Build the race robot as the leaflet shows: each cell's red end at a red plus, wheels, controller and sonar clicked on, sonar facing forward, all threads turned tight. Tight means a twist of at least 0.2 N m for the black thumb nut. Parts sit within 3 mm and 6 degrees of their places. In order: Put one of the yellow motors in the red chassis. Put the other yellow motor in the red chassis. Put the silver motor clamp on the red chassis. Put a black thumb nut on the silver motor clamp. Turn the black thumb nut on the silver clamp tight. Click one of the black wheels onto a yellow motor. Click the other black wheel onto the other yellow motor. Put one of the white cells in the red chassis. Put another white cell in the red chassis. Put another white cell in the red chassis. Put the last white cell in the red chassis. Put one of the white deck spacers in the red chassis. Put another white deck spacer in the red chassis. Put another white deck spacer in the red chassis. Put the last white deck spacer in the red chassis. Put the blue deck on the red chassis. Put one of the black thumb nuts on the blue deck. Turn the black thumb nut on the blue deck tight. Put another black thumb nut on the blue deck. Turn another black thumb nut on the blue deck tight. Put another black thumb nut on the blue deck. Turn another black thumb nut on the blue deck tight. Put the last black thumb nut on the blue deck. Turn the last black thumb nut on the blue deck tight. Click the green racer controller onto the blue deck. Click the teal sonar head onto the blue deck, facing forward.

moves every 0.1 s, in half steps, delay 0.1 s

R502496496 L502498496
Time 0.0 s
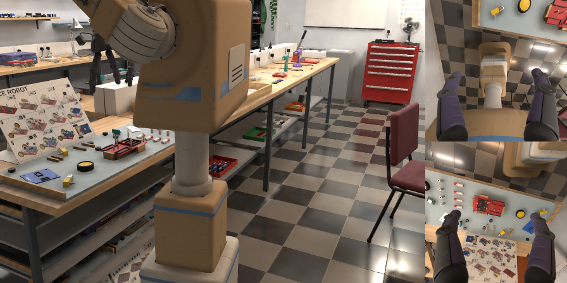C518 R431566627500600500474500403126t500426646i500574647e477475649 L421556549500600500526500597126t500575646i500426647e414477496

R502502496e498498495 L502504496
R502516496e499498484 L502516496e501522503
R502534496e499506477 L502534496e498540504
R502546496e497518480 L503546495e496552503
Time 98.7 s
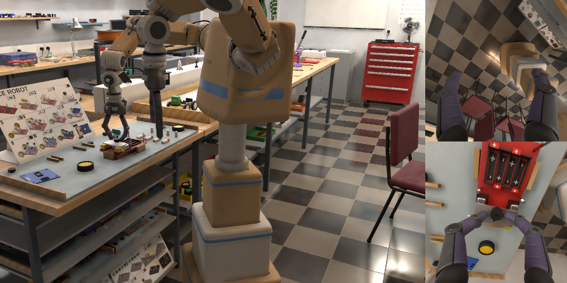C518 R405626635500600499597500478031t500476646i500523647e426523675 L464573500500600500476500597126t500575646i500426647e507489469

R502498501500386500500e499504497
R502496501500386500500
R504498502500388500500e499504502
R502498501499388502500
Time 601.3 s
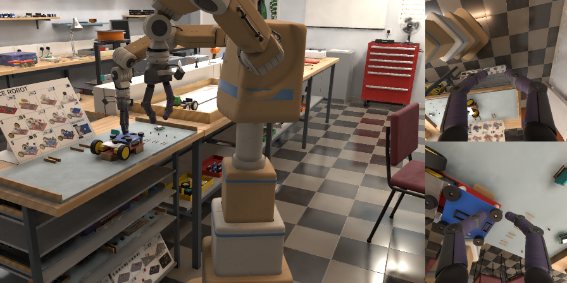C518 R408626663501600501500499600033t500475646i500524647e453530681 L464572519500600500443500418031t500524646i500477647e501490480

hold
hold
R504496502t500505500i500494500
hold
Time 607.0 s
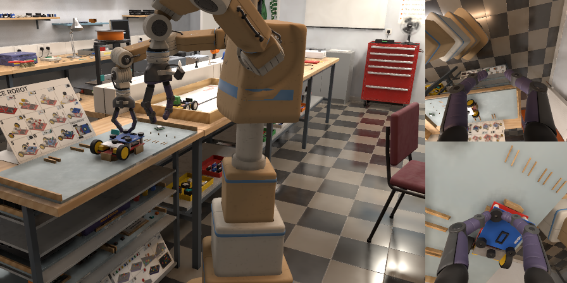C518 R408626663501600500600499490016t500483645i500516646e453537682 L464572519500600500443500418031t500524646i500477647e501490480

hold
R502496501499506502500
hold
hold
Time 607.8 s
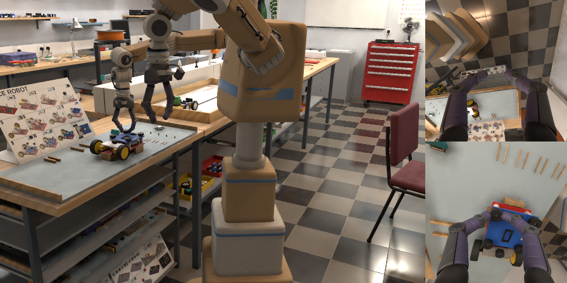C518 R408626663501600500596499472017t500483645i500516646e453536682 L464572519500600500443500418031t500524646i500477647e501490480

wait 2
Rt500517492i500473487
Rt500501500i500499500
Rt500498500i500502500
Rt500496500i500503500
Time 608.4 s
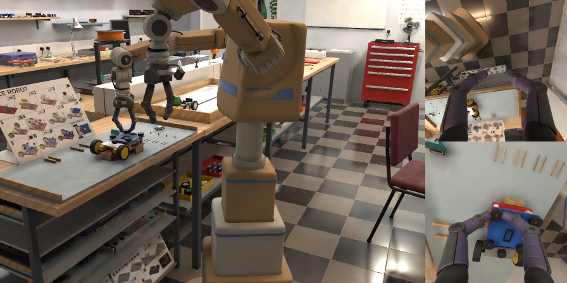C518 R408626663501600501595499470018t500483645i500518647e453537682 L464572519500600500443500418031t500524646i500477647e501490480

Rt500496500i500502500
hold
Rt500499500i500500499
Rt500501500i500500499
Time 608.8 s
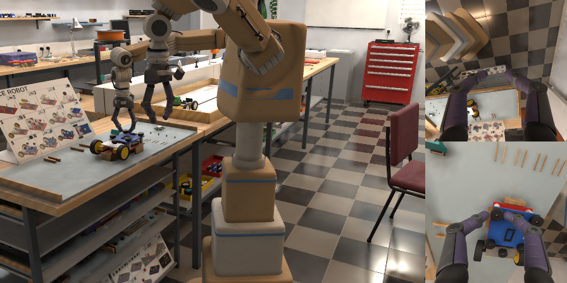C518 R408626662501600501595500469026t500478645i500521647e453537682 L464572519500600500443500418031t500524646i500477647e501490480

R504486500t500501500e500488496
R504470500e496472498
R504454502t500499500i500502500e499464502
R505452503t500498500e500462500
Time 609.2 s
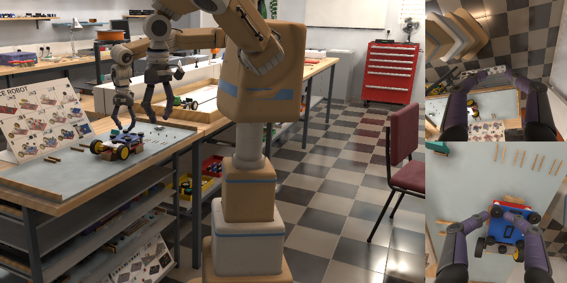C518 R408622662501600501595500469025t500479645i500521646e453534682 L464572519500600500443500418031t500524646i500477647e501490480

R505460503t500498501e499468497
R505478503t500498501
hold
hold
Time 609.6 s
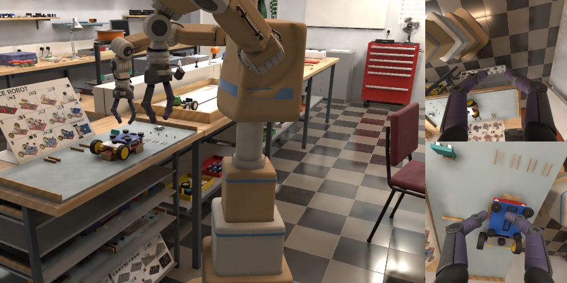C518 R408616663501600501595500469030t500477646i500523646e453527684 L464572519500600500443500418031t500524646i500477647e501489480

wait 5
R513502523500506500500
R524506549500514500500
R537510577499522502500
R543510592499526502500
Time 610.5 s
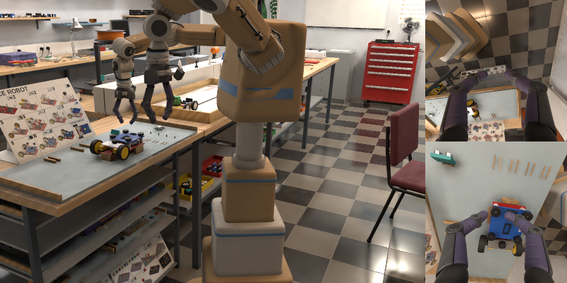C518 R410617667501600501593500464030t500477646i500523646e455528689 L464572518500600500443500418031t500524646i500477647e501489480

R547512601498528499500
R548514604498530499500
R549514602500532500500
R549512602500532500500
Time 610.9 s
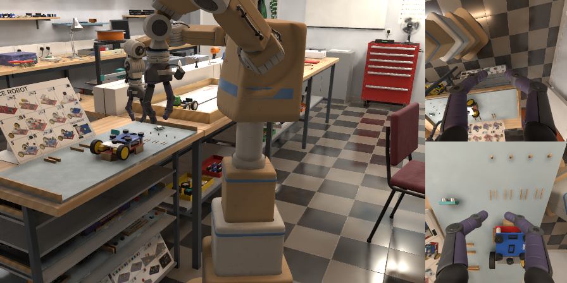C518 R418620686500600500585500447030t500477646i500523646e462529708 L464572519500600500443500418031t500524646i500477647e501489480

R548512604500530500500
R548512604500530500500
R546512598500528500500
R543510592500528500500
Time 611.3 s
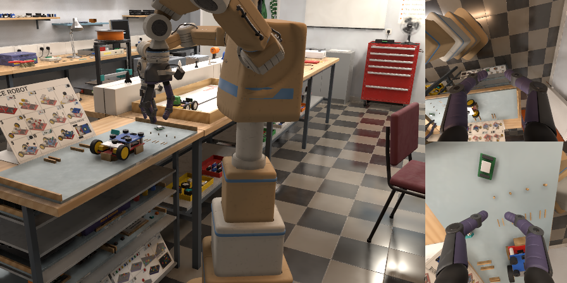C518 R427623707500600499571500430030t500477646i500523646e474531723 L464572519500600500443500418031t500524646i500477647e501489480

R535506572502522501500
R527504552502516501500
R514500525
R507498508500504500500
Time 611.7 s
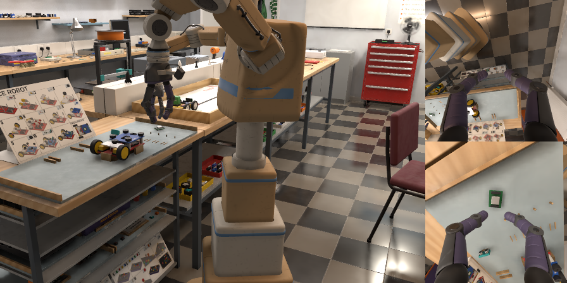C518 R434625723499600499559500419030t500477646i500523646e483532730 L464572519500600500443500418031t500524646i500477647e501489480

hold
hold
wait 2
R499496497
hold
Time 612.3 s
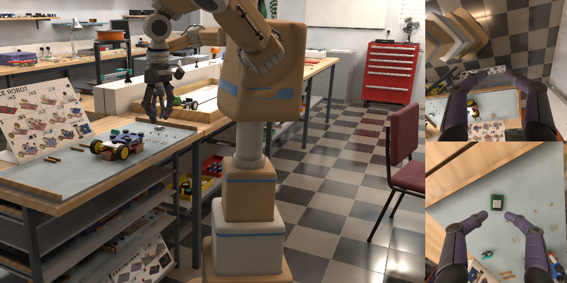C518 R435626724499600499558500418030t500477646i500523646e484532731 L464572519500600500443500418031t500524646i500477647e501489480

R500496496
hold
hold
hold
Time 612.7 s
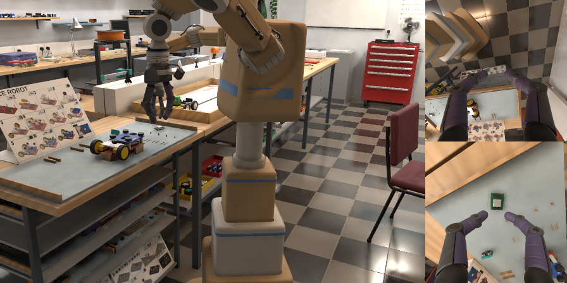C518 R434625724499600499558500418030t500477646i500523646e483532730 L464572519500600500443500418031t500524646i500477647e501489480

hold
R503496499
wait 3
R507520499
R509542500501502498500
R509552500e487518486
R504544500
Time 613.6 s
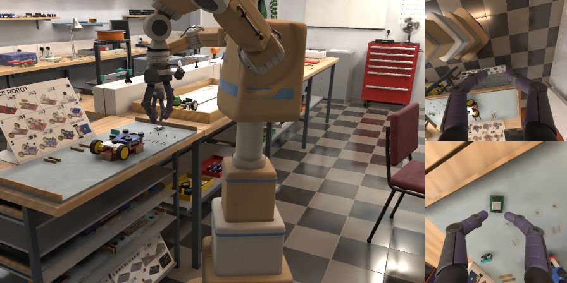C518 R435630724500600500557500418030t500477646i500523646e482534730 L464572519500600500443500418031t500524646i500477647e501489480

R503534499
R505528498
R504516497
hold
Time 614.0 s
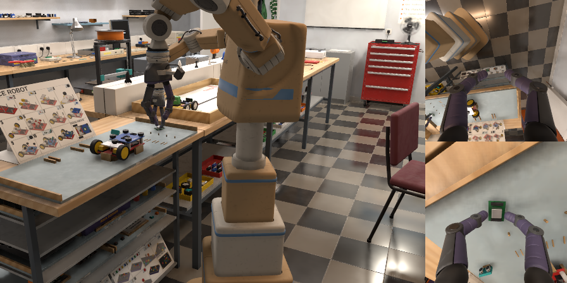C518 R436638724501600500557499418030t500477646i500523646e480538728 L464572519500600500443500418031t500524646i500477647e501490480

hold
hold
Rt500505500i500496501
hold
Rt500505500i500496500
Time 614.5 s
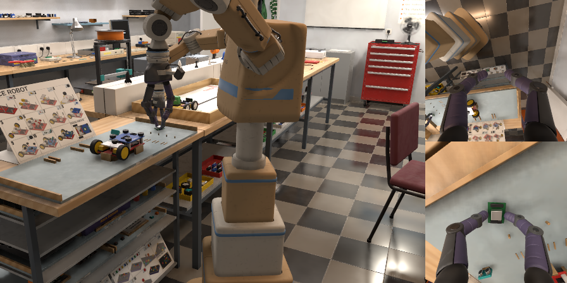C518 R436639724500600500557500418027t500479646i500522647e480538728 L464572519500600500443500418031t500524646i500477647e501490480

Rt500505500i500494500
Rt500505500i500494500
Rt500506500i500494500
Rt500501499i500493499
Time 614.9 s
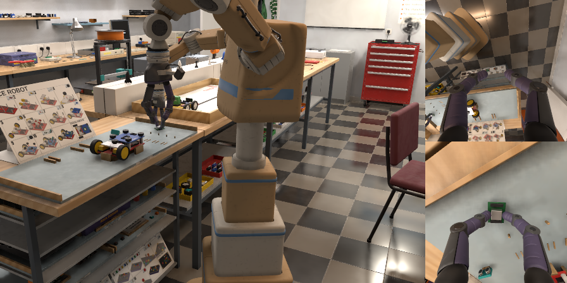C518 R436639724500600500557500418019t500483647i500518647e480538728 L464572519500600500443500418031t500524646i500477647e501490480

Rt500506497i500490496
Rt500516493i500475489
Rt500525487i500464479
R503486499t500527486i500460476
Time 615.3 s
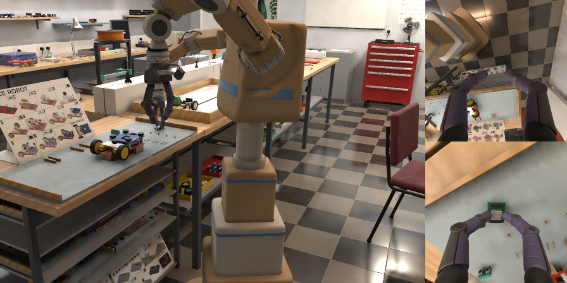C518 R436639724500600500557500418017t500485646i500518648e480538728 L464572519500600500443500418031t500524646i500477647e501490480

R503464499
R500440491
R496424478500496500500i500460476
R490418459500494500500
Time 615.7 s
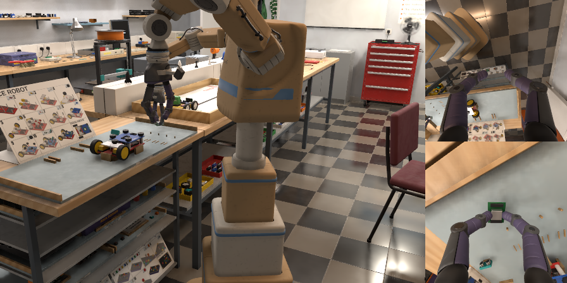C518 R435631723500600500557500418016t500485646i500518648e482535729 L464572519500600500443500418031t500524646i500477647e501490480

R482416439500492500500
R477424418501488498500e463456472
R473446405501484498500e449458455
R469466394500480500500e442464443
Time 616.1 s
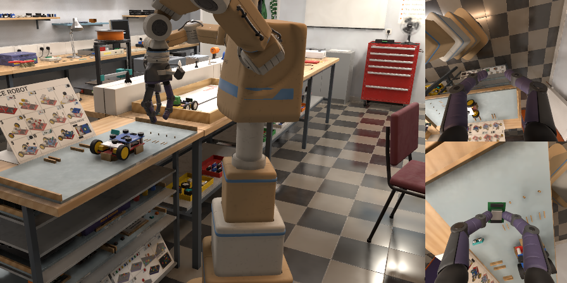C518 R431616711500600500563500422016t500485646i500518648e480528728 L464572519500600500443500418031t500524646i500477647e501490480

R469484390498478499500e439478435
R469492390500478500500
R467496390500478500500
R468498389500478500500
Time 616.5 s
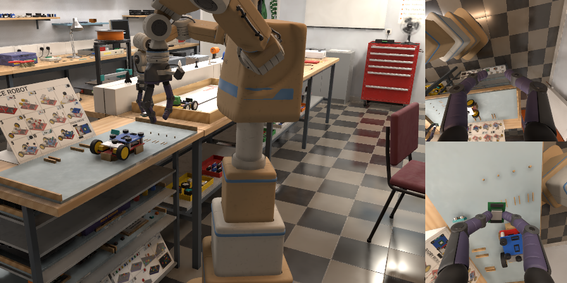C518 R424613688500600501574501433016t500485646i500518648e468522716 L464572519500600500443500418031t500524646i500477647e501490480

R469496390497478501500
R469496390497478501500
R468498391499480502500
R467504393500480500500
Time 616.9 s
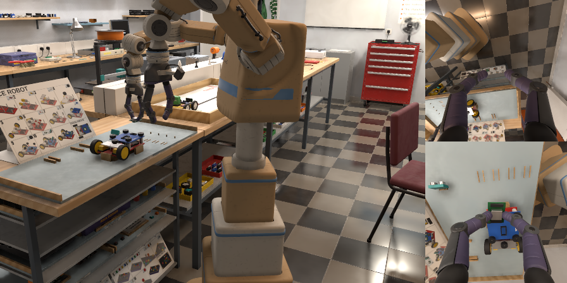C518 R417613666500600500583500445016t500485646i500518648e458523699 L464572519500600500443500418031t500524646i500477647e501490480

R468510396499482502500
R474514408499486502500
R481512432499490502500
R490508459499494502500
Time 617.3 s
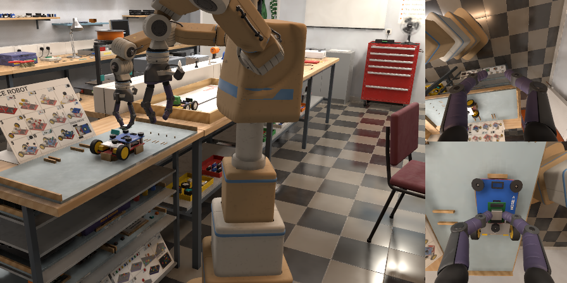C518 R411616645500600500589500455016t500485646i500518648e453526677 L464572519500600500443500418031t500524646i500477647e501490480

hold
hold
hold
hold
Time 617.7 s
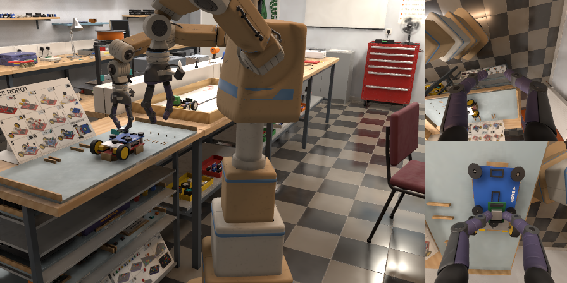C518 R410617642500600500590500456016t500485646i500518648e452527670 L464572519500600500443500418031t500524646i500477647e501490480

hold
R504498505
R503498506
hold
hold
